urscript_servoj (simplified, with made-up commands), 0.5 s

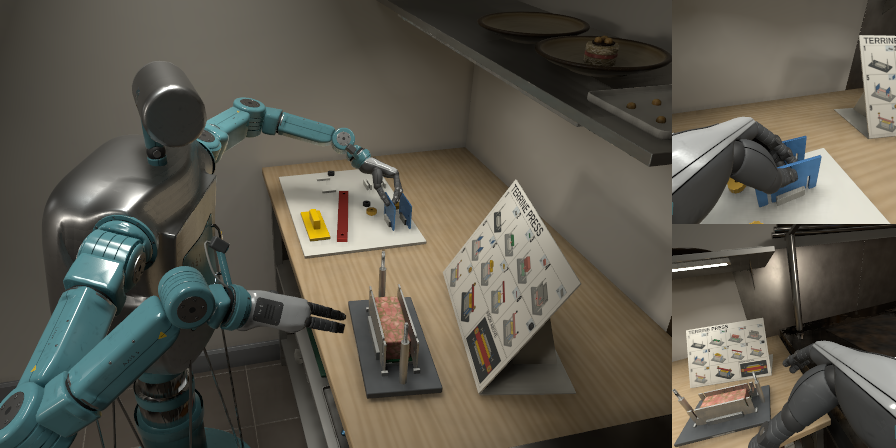R joints -4 71 43 132 92 -66 66, 420 -302 270, 20 74 -65, 97 -26 0, 96, tips 15 -12 123, 24 105 124, 6 106 125. L joints 73 86 -79 86 125 -29 9, 533 473 78, 22 -61 -77, -94 -33 0, 0, tips 15 -39 124, 24 -54 125, 6 -54 125. Torso joints 287. Base. Camera 565 -1090 893, -10 86 -50, 99 12 0
right: servoj([-0.0754, 1.2375, 0.7589, 2.2988, 1.6071, -1.1470, 1.1558])
right: rq_move(0)
right: set_thumb([0.015, -0.012, 0.123])
right: set_index([0.024, 0.105, 0.124])
right: set_middle([0.006, 0.106, 0.125])
left: servoj([1.2672, 1.4926, -1.3830, 1.4946, 2.1756, -0.5124, 0.1610])
left: rq_move(255)
left: set_thumb([0.015, -0.039, 0.124])
left: set_index([0.024, -0.054, 0.125])
left: set_middle([0.006, -0.054, 0.125])
set_torso([0.287])
set_base([0.000, 0.000, 0.0000])

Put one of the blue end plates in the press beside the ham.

right: servoj([-0.0756, 1.2365, 0.7597, 2.2989, 1.6073, -1.1478, 1.1552])
left: servoj([1.2969, 1.5080, -1.3584, 1.5116, 2.1312, -0.5614, 0.2118])
left: set_thumb([0.016, -0.050, 0.120])
left: set_index([0.023, -0.048, 0.123])
left: set_middle([0.005, -0.048, 0.122])
